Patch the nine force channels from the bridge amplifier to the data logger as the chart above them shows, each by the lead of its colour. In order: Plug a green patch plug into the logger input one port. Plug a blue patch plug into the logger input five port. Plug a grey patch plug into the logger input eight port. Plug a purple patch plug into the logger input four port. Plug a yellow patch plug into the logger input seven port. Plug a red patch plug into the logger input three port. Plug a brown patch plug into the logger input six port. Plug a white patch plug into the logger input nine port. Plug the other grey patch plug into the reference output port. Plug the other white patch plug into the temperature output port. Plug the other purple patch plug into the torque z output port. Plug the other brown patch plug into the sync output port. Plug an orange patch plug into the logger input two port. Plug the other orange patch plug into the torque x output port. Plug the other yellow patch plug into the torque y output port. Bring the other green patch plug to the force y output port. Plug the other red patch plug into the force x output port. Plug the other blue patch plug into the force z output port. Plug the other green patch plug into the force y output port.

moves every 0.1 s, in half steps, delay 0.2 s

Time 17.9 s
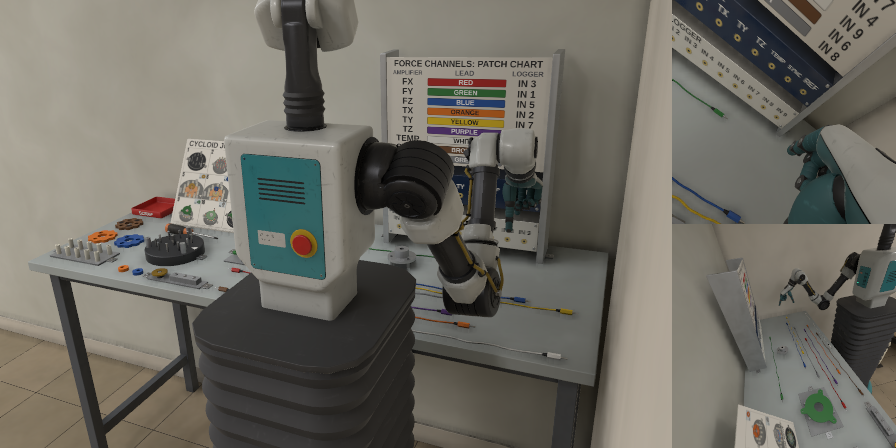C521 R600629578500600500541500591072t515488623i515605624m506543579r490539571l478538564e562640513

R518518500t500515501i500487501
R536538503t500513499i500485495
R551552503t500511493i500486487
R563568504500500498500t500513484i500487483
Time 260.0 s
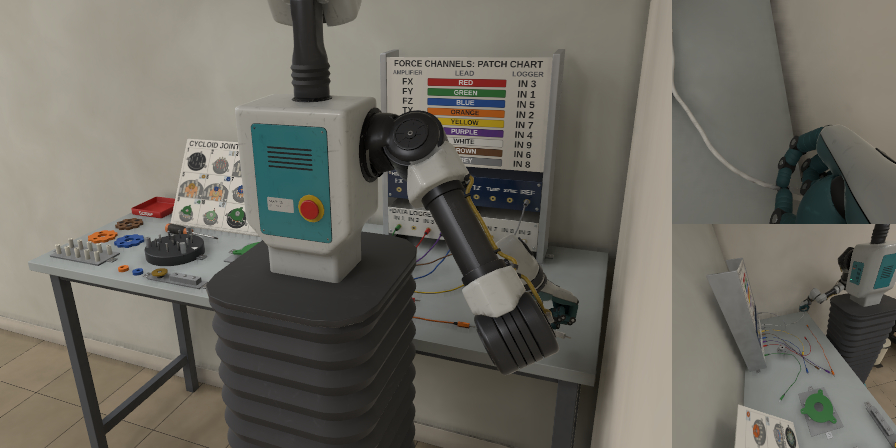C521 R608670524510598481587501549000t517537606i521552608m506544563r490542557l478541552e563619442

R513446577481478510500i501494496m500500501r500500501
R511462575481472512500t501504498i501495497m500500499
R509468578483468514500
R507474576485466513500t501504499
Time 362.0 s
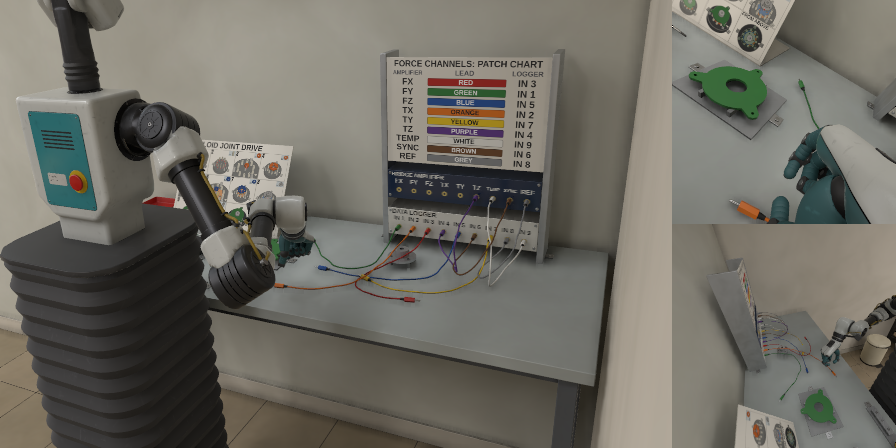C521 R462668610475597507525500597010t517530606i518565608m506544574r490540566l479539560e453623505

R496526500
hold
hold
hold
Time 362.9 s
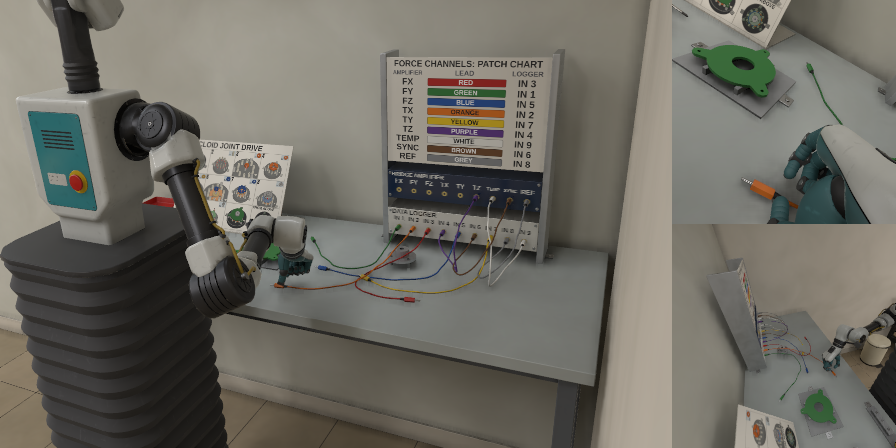C521 R461679608474596507527500596010t517530606i518565608m506544574r490540566l479539560e443629505

R498516500
R500508502
hold
hold
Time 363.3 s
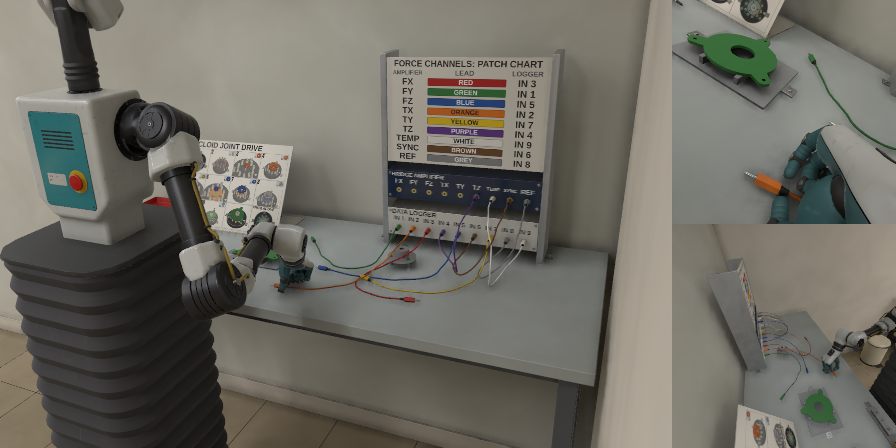C521 R461684608474596507528501596010t517530606i518565608m506544574r490540566l479539560e439631507

hold
Rt500504500i500495500
hold
Rt500504500i501495500
Ri501495500
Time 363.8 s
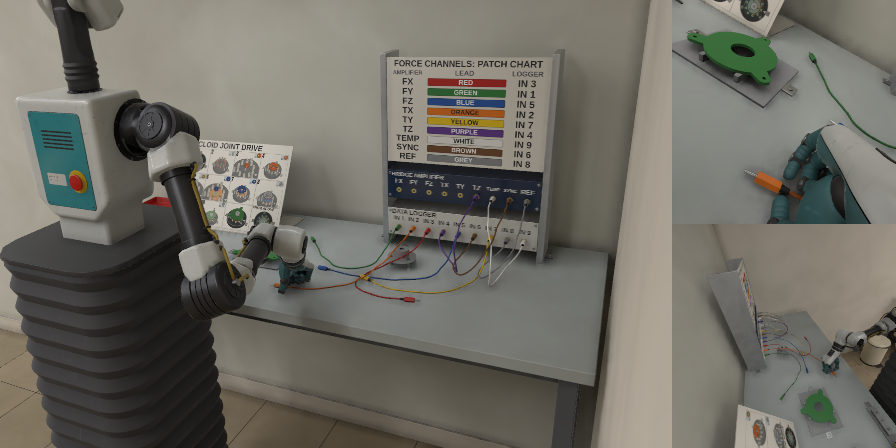C521 R461685608474596507528500596007t518531606i518563608m506544574r490540566l479539560e439631507

Rt500502500i501495500
Rt500498500i500495500
Rt500496500i500495500
R498498502i500495500
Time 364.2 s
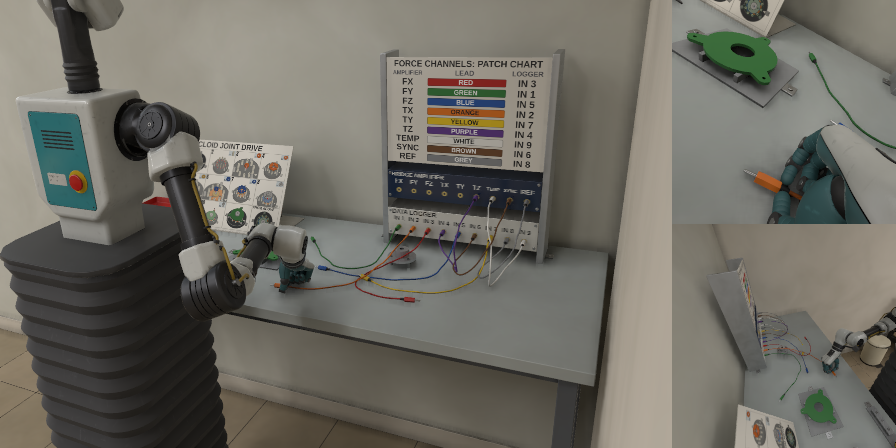C521 R462685608474596507528501596000t518535606i519556608m506544574r490540566l479539560e439631507

Rt500502499i500499499
Rt500507498i500497498m500500498r500500498l500500498
Rt500510496i501495496m500500497r500500497l501500497
R498498502t501505498i501496498m500500497r500500497
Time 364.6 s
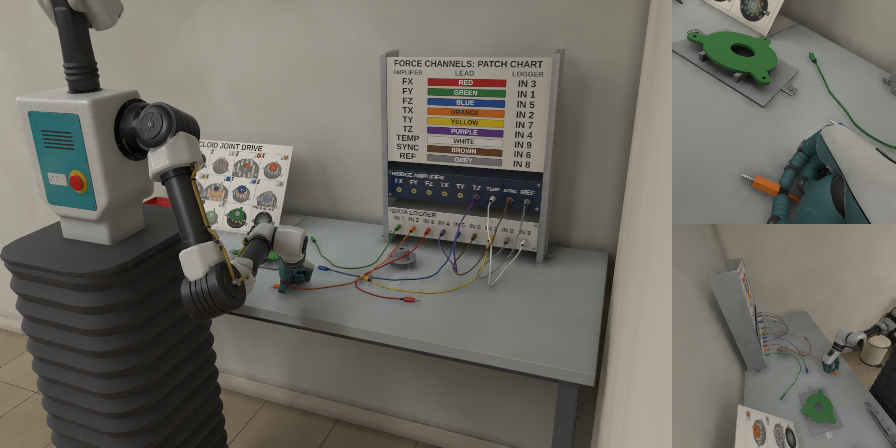C521 R461685608474596507528501596000t518533606i519553607m506544574r490540566l479539560e439631507

Rt500503499i500498499m500500497r500500497l501501497
Rt500503499m500500497r500500497
Ri500498499m500500497r500500497l500500498
Rm500500497r500501498l500500498
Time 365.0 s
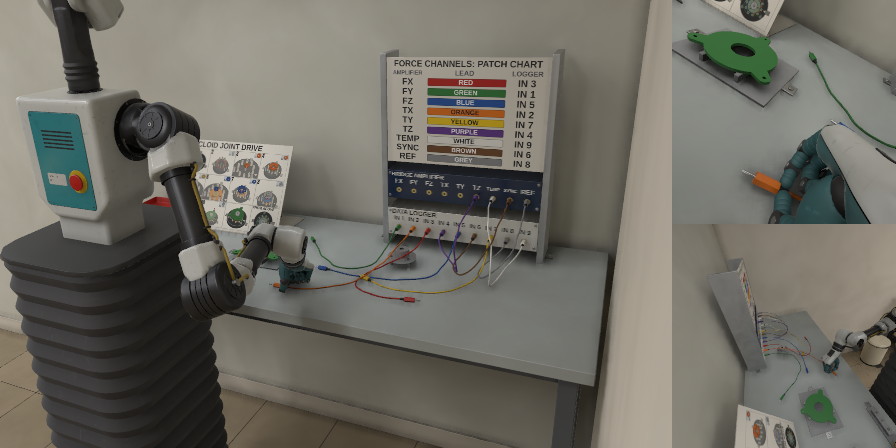C521 R461685608474596507528501596000t517535606i519552607m506544570r490540562l479540556e439631507

hold
R498496502m500500498r500501499l500501499
R500478504
R502458504500502500500
R506446503500510500500
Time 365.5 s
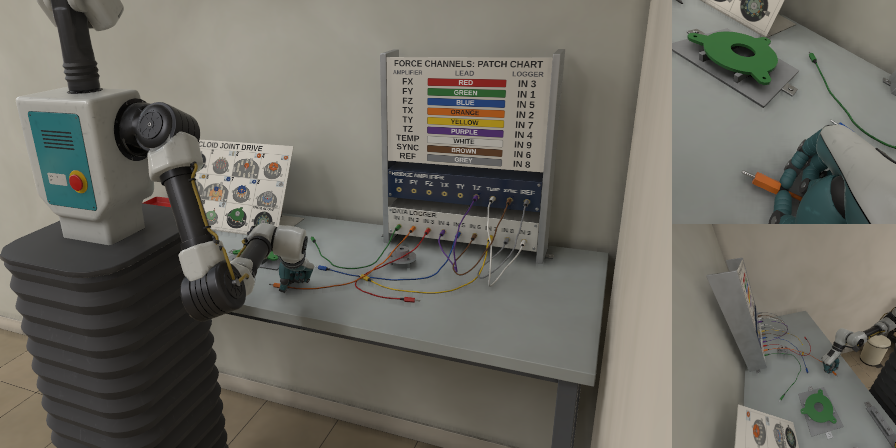C521 R461684608474596507528501596000t517535606i519553607m506544567r490541559l479540553e439631507

R508448503502520500500
R510454503502532500500
R511460505504538502500
R512462505504540502500t501504499i501497499m500500499r499501499l500500499
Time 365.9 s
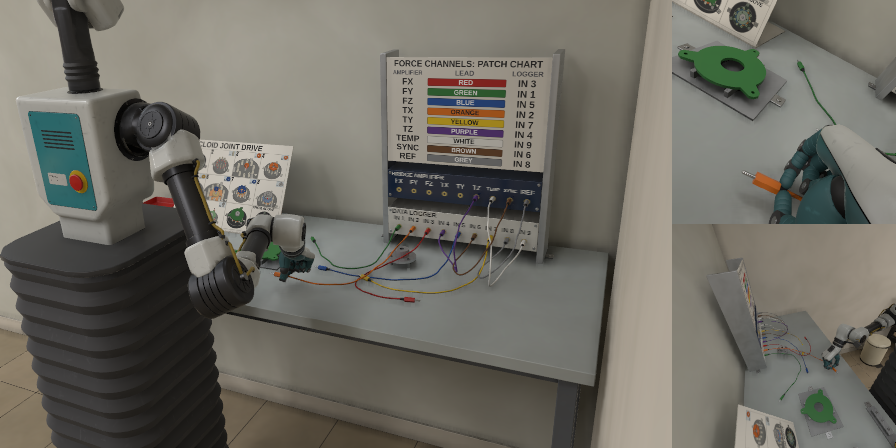C521 R463676609475596509534500594000t517535606i519553607m506544566r490541559l479541553e443628505

R517460507504542502500
R521458506502542502500
R525456508502542502500i500496498
R531454509502542500500
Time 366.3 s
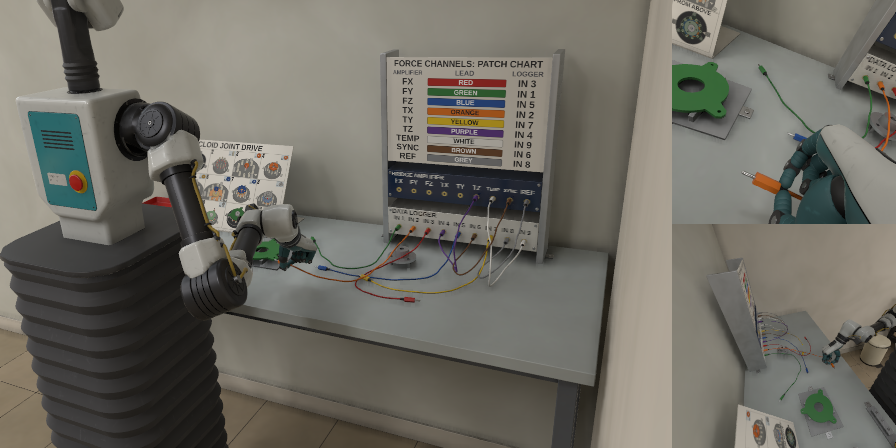C521 R466667609478596519561498579000t517536606i520553608m507544565r490542558l478541552e439629504

R537452513502542500500t501505498
R541454514504542500500i501495498m500501499r500501499l500501499
R547454514504542502500t501506497i501494497r500501498
R556454515502542502500i501495497m500501498
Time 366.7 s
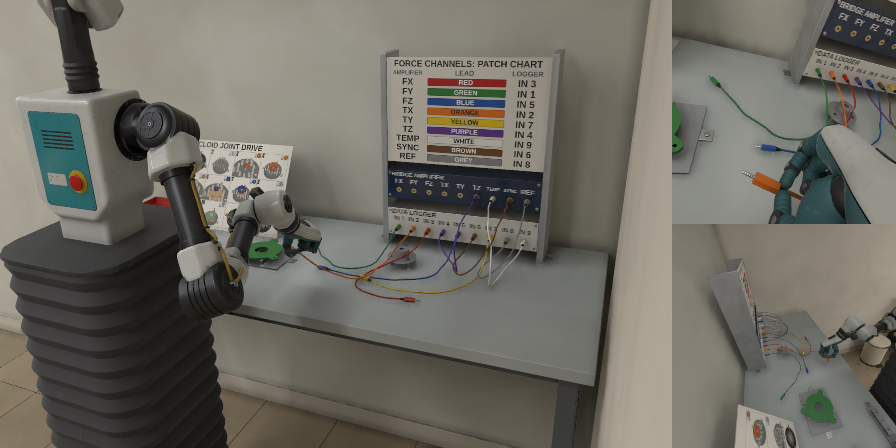C521 R472660611483595526579497562000t517536606i519552607m507544565r490542558l478541552e438632507

R562452518502542500500t501505498i501496498
R570456520502542500500t501504498m500499500
R576456523502542500500m500499501r500500501
R587460524502540502500
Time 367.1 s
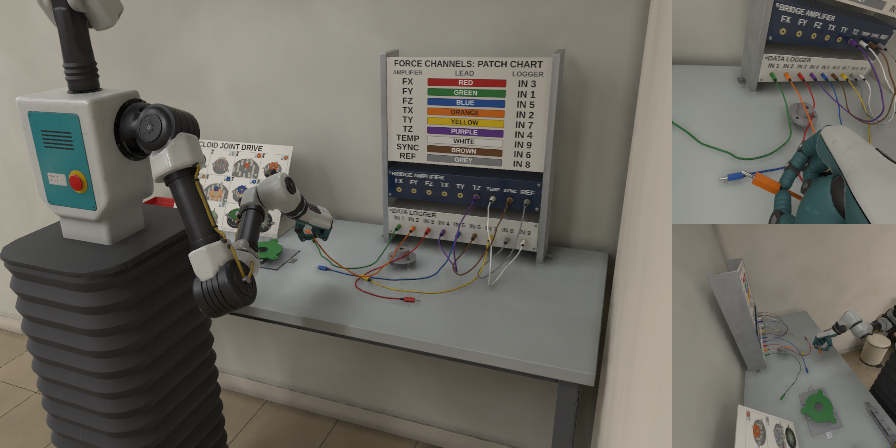C521 R485650614491594533594497534000t517536606i519552608m507545563r490543556l478542551e446635518

R595462528504542502500t501505498
R603466529502542500500t500504498
R607468530502540500500t500505498
R607472532502536500500t501506497i501495497
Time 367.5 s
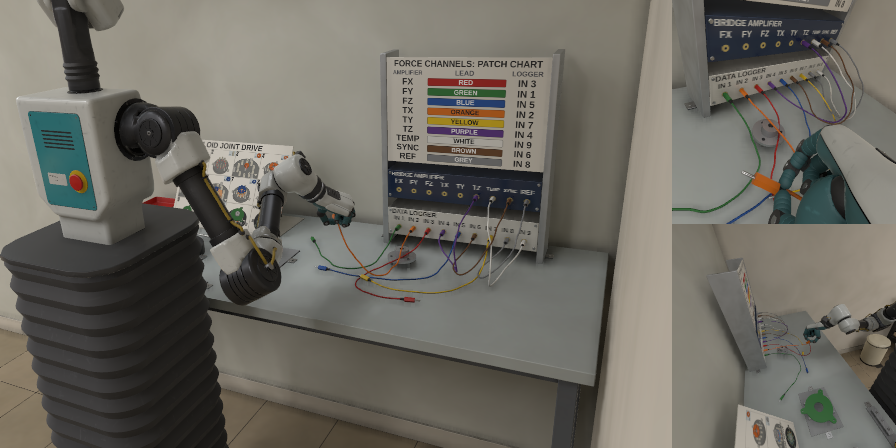C521 R500643618498593536600498510000t518536606i519552608m507544564r490543557l478542551e455633527

R609478532502534500500i501494497r500500499
R614484534504534500500t501507496i501494496m500501499
R612490536502532500500t501508496i501493496
R610494538502528500500t501509495i501492495
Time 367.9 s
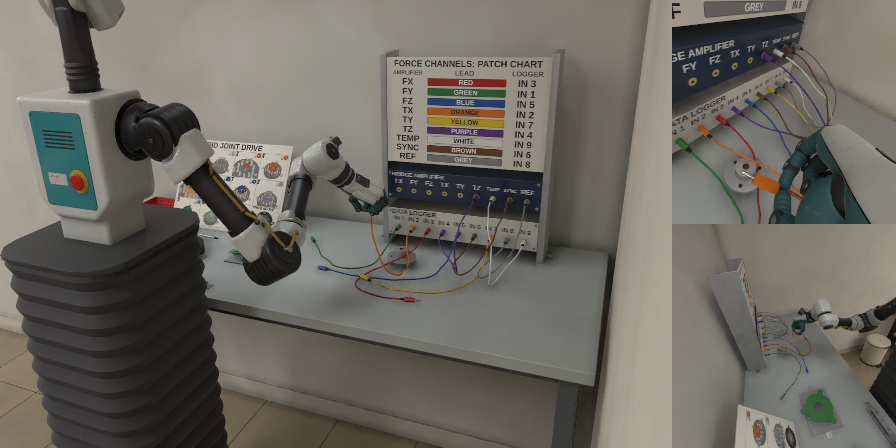C521 R522638624507593537599499484000t518536607i520552608m507544564r490543557l478542551e463631544

R606496541502524498500
R602496539502520498500
R594498540502518498500t501509496
R580500539502514498500
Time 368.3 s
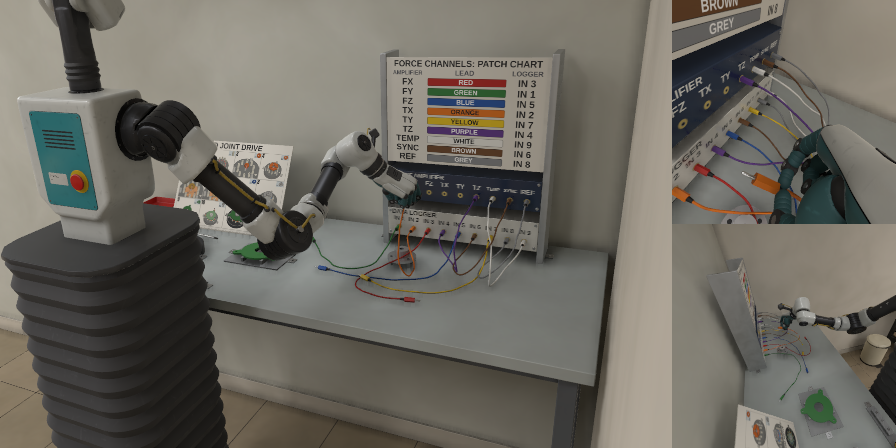C521 R545637631513592537594501465000t517536606i520552608m507545563r490543556l478542551e469625563

R570508540500510498500
R552522537
R535536531500502498500
R518540524
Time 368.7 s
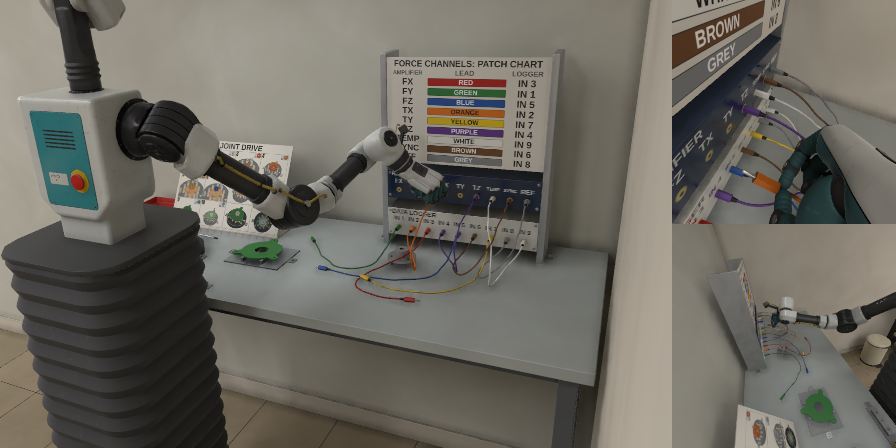C521 R564638640517592536589501455000t517537606i520552608m507545563r490543556l478542551e473612584

R510534517
R501520510
Rt501506497i500494497r500500499l500500499
Rt501504498i500496498l501500500
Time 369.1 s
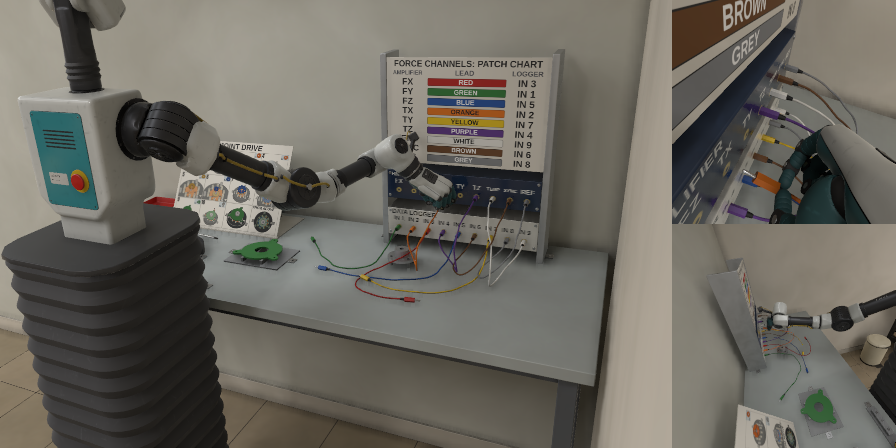C521 R568646644517592536589501455000t517537606i520552608m507545563r490543556l478542551e472608590

Rm500499501r500500501
Rl501499501
Rm500500502l500499501
hold
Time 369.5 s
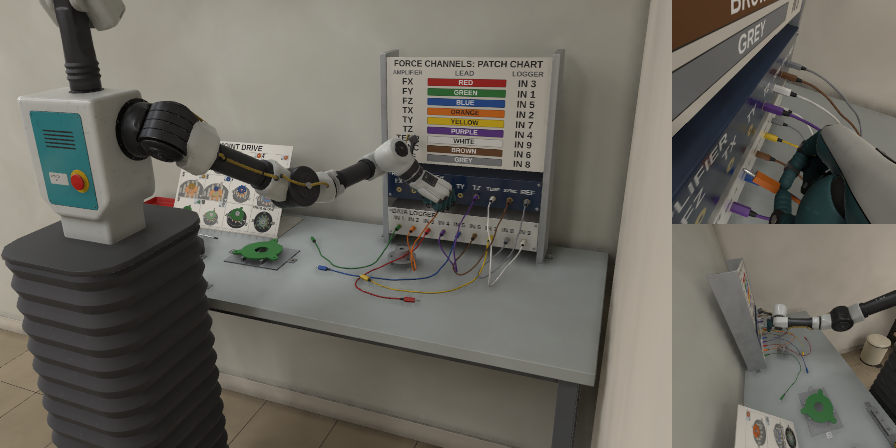C521 R568646645518592536589501455000t517536607i519552608m507545563r490543556l478542551e472608590

R496494496
R495494494
hold
hold
hold
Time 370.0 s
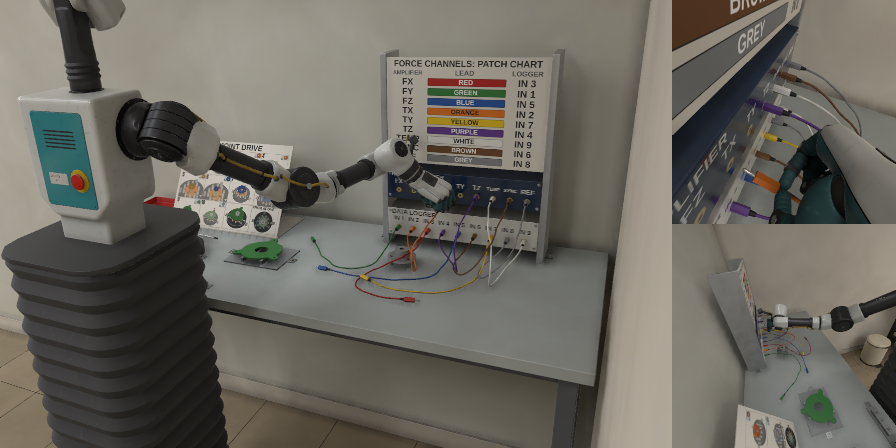C521 R568646644518592536589500455000t517536607i519552608m507545565r490543557l478541552e472608589

R499490506500496500500
R499484514502492498500
R499484514502492498500
R499490510
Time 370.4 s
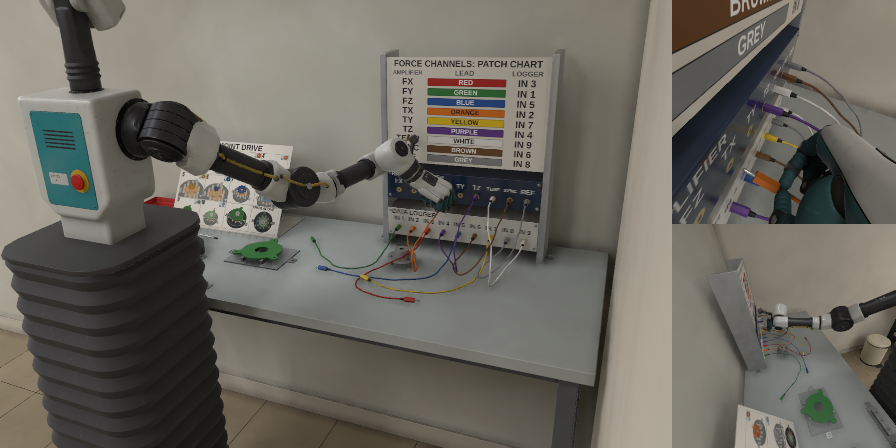C521 R569646645517592536590500456000t517536607i519552608m507545565r490543557l478541552e472608589

R499494506
R499496506
R498490502504500498500
R498484498506500497500
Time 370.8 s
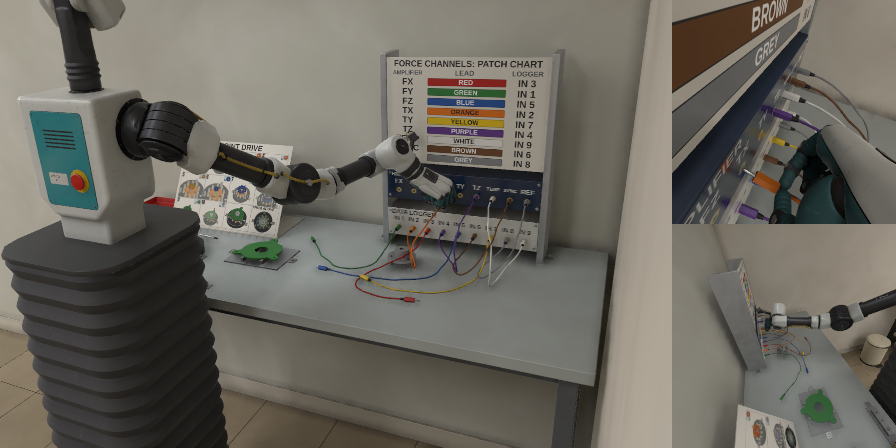C521 R569645647517591537591500459000t517536607i519552608m507545565r490543557l478541552e473606591

R496482496508500495500
R496482498508498495500
R496484500508498495500
R498484500508498497500
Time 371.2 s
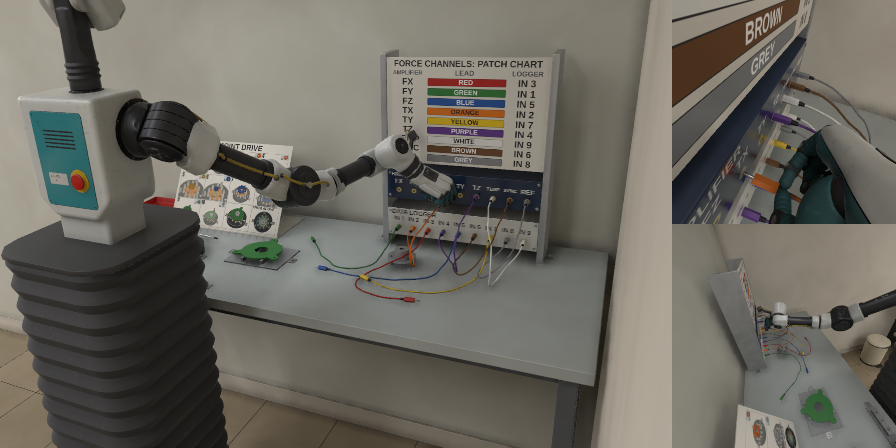C521 R569643647518590540591500459000t517536607i519552609m507545565r490543557l478541552e473608590

R498490502t500506497i501494496
R498494504t501506497m500500499
R498496504t501507496i502493495r500500499l501501499
R499496506t501508496i502492495m500500498
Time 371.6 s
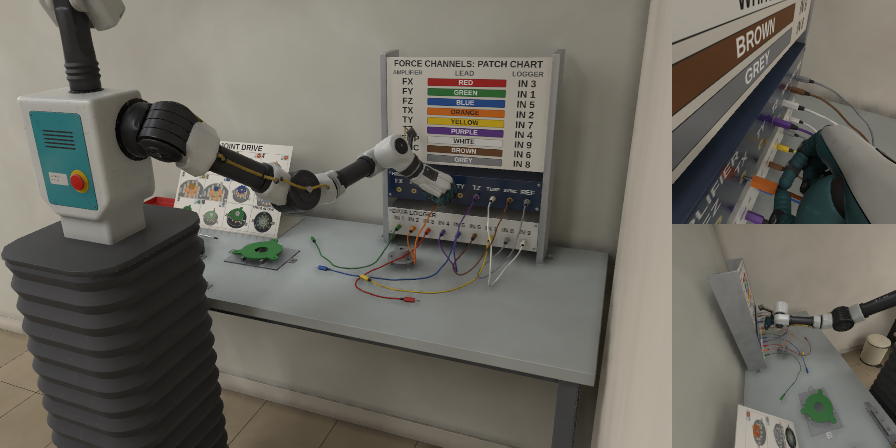C521 R569641648519588544591500460000t517536607i519553609m507545565r490543557l478541552e473610587

Rt501509496l500501499
Ri500490494
hold
hold
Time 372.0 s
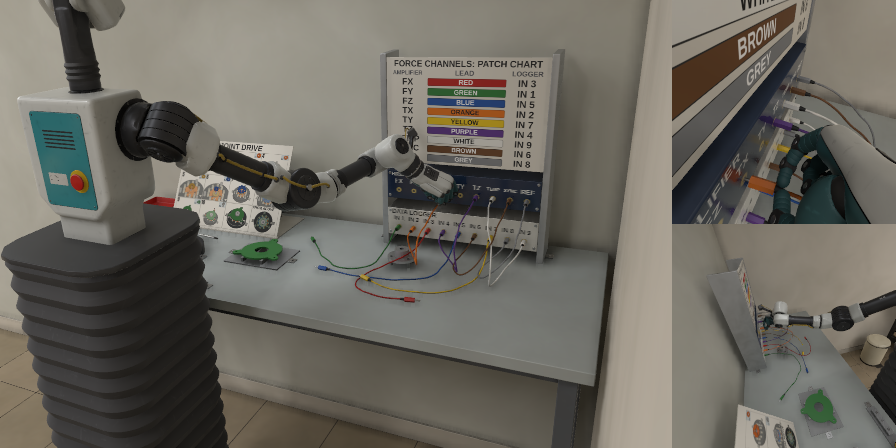C521 R570641648519588544591500459000t518536607i522553609m507545563r490543556l478542551e473609588

Ri500491494
Rt500508496i499492495
Rt501507496
Rt502506497i502493496
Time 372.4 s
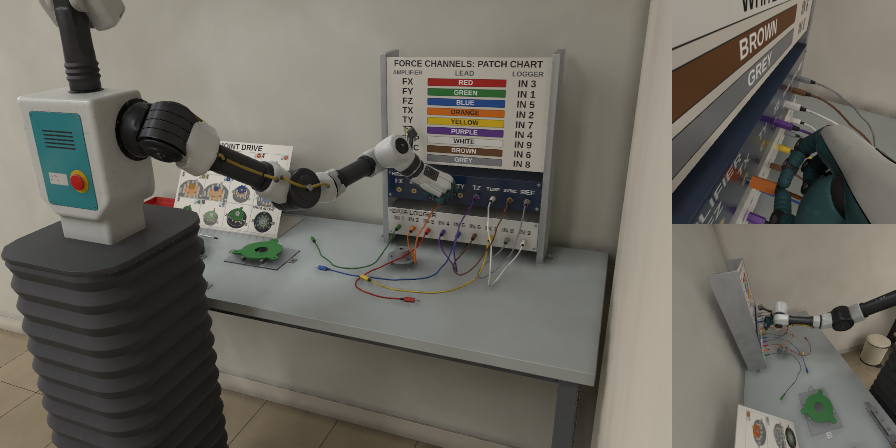C521 R570641648519588544591500460000t517537607i519553609m507545563r490543556l478542551e473609588

hold
Ri501494496
hold
hold
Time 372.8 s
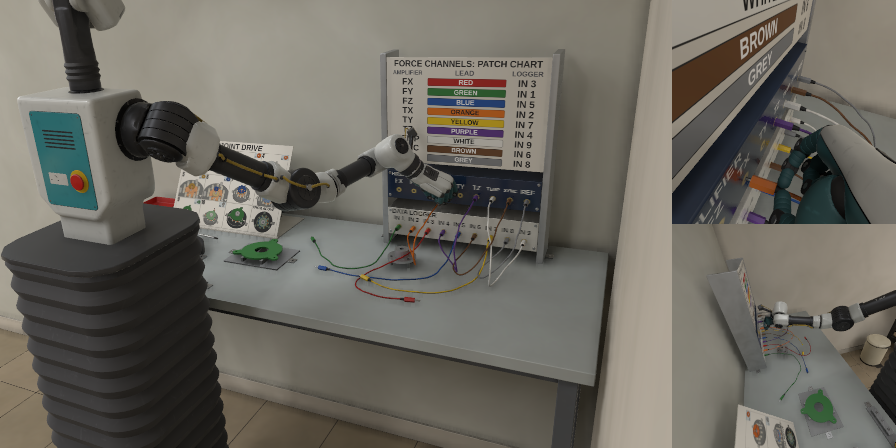C521 R570641648519588544591500460000t518536607i520553609m507545563r490543556l478542551e473609588

hold
R496496504i501493496
R497496510t502509495i502491494
R497496516
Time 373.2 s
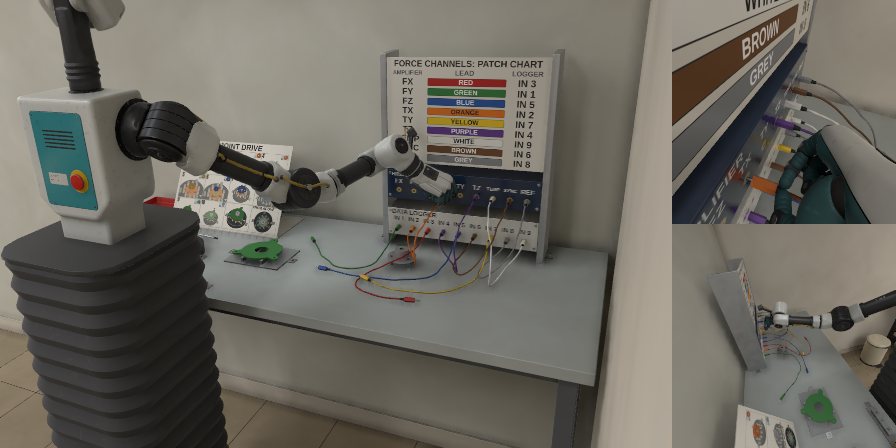C521 R570641648519588544592500460000t517536607i519553609m507545563r490543556l478542551e473609588

R498496520
R498494526
R501496528
hold
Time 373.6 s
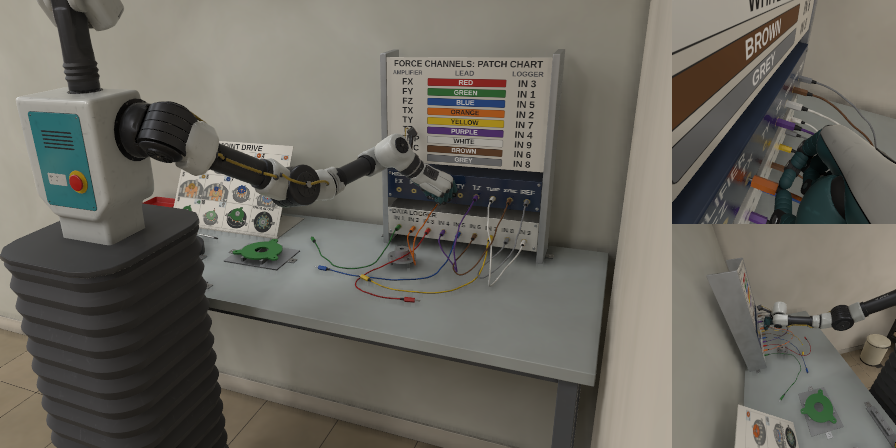C521 R570641649519588544591500459000t517537607i519553609m507545563r490543556l478542551e473607590

hold
hold
hold
R499498508
R498498500
